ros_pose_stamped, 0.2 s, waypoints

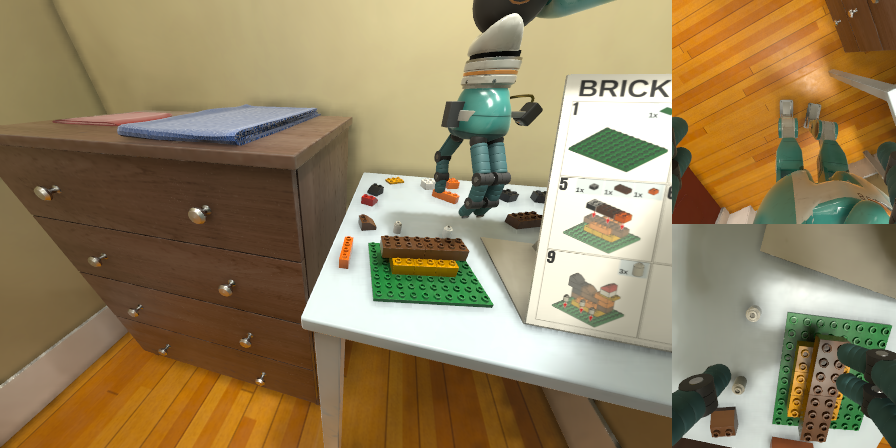R 262 -434 105, -3 2 -100, -78 63 4, 74, tips 0 -46 145, 12 45 147, -12 45 146. L 348 132 389, 0 0 -100, 0 -100 0, 126, tips 0 75 145, 12 -74 147, -12 -74 147. Base. Head -46 32. Camera 170 -64 256, 59 -61 -53, -72 -70 0
right_pose: {position: {x: 0.2617, y: -0.4338, z: 0.1049}, orientation: {x: 0.429, y: -0.903, z: -0.017, w: 0.010}}
right_gripper: {position: 0.0738}
right_thumb: {thumb_x: 0.0000, thumb_y: -0.0461, thumb_z: 0.1454}
right_index: {index_x: 0.0115, index_y: 0.0447, index_z: 0.1466}
right_middle: {middle_x: -0.0115, middle_y: 0.0448, middle_z: 0.1465}
left_pose: {position: {x: 0.3484, y: 0.1320, z: 0.3891}, orientation: {x: -1.000, y: 0.000, z: 0.000, w: 0.001}}
left_gripper: {position: 0.1261}
left_thumb: {thumb_x: 0.0000, thumb_y: 0.0751, thumb_z: 0.1454}
left_index: {index_x: 0.0115, index_y: -0.0740, index_z: 0.1466}
left_middle: {middle_x: -0.0115, middle_y: -0.0741, middle_z: 0.1465}
base: {forward: 0.0000, left: 0.0000, turn_left: 0.000}
head: {pan: -0.799, tilt: 0.561}

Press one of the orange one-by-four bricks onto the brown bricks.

right_pose: {position: {x: 0.2673, y: -0.4899, z: 0.1039}, orientation: {x: 0.506, y: -0.862, z: -0.012, w: 0.010}}
right_gripper: {position: 0.0749}
right_thumb: {thumb_x: 0.0000, thumb_y: -0.0467, thumb_z: 0.1453}
right_index: {index_x: 0.0115, index_y: 0.0455, index_z: 0.1465}
right_middle: {middle_x: -0.0115, middle_y: 0.0456, middle_z: 0.1463}
left_pose: {position: {x: 0.3480, y: 0.1318, z: 0.3892}, orientation: {x: -1.000, y: 0.000, z: 0.000, w: 0.000}}
base: {forward: -0.0003, left: 0.0000, turn_left: 0.000}
head: {pan: -0.797, tilt: 0.561}
